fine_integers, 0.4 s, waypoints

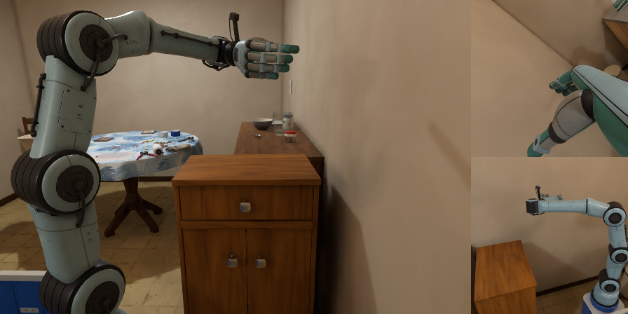R 692 263 548, 97 -23 -8, -24 -96 -11, 114, tips 18 -13 147, 25 124 148, 5 125 149, -15 125 145, -33 123 122. Camera 605 -524 495, -6 96 -26, 100 6 -3
69195,26347,54751,22203,-3951,20672,11420,1773,-1264,14699,2510,12406,14843,469,12463,14914,-1494,12507,14473,-3340,12295,12239

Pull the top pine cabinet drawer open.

68646,27018,53116,22536,-3045,20617,10848,1774,-564,14799,2510,11707,14943,469,11764,14914,-1494,11807,14473,-3340,11795,12539
